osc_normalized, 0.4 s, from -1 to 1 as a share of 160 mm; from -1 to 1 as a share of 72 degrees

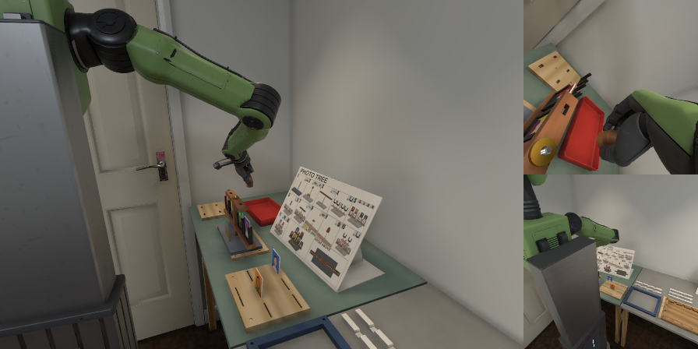R 384 -511 222, 10 -40 -91, 99 -6 14, 20, tips 15 29 124, 24 64 125, 6 65 125, -10 38 59. Base. Camera -659 -306 558, 93 -23 -28, -25 -97 -3

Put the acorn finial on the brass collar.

[-0.149, 0.253, -0.008, -0.011, 0.071, 0.184, 0.89, 0.000, 0.000, 0.000, 0.000, 0.000, 0.000, 0.000, 0.000, 0.000, 0.000, 0.000, 0.000, 0.000, 0.000, 0.000]
